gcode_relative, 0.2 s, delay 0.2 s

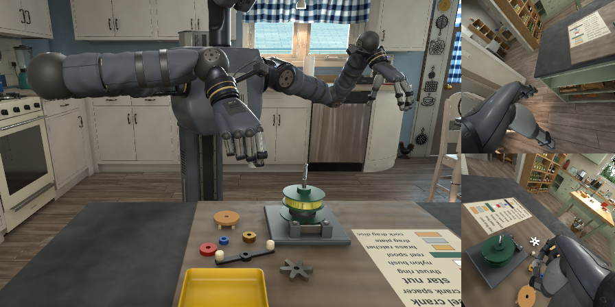R 511 -182 149, 3 17 -98, 99 -17 0, 8, tips 18 30 107, 18 62 108, 7 45 63, -10 42 56, -22 42 51. L 378 425 212, 0 0 -100, -100 0 0, 96, tips 15 12 123, 21 -106 124, 4 -106 125, -13 -107 122, -28 -104 102. Base. Camera 989 -514 344, -83 49 -28, 51 86 0

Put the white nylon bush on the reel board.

T1 G91 G1 X-11.6 Y-28.2 Z-31.5 A0.1 B-0.1 C-0.5 S0.0
